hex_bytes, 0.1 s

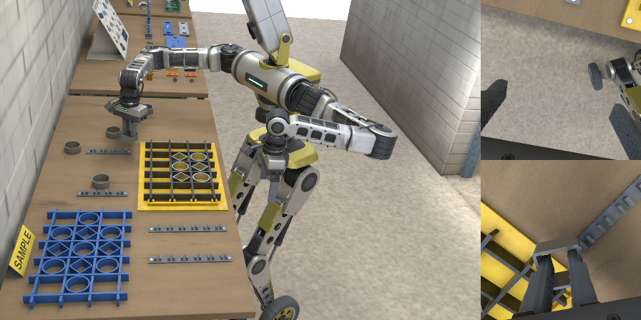R -299 884 1609, -1 100 0, -89 -1 45, 16. L 160 823 1263, 0 100 0, -14 0 99, 110. Base. Camera 975, 5 51 86, 100 -10 0

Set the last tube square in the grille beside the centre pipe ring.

8366CA8047F27F685ED2C800800800800800800000800800800
